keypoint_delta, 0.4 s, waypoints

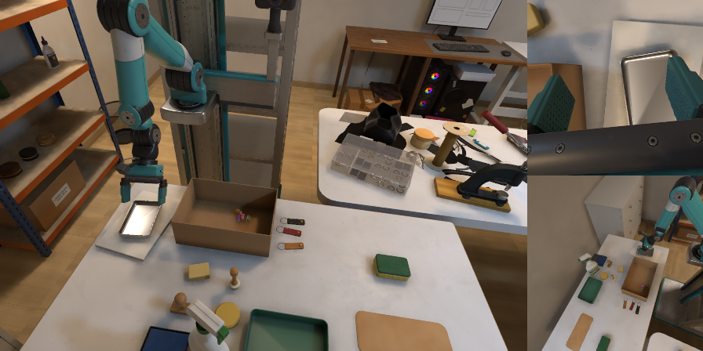R -320 660 621, -2 80 -60, -100 0 4, 94. Camera 817, 3 66 75, 100 -5 0

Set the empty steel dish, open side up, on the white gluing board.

done
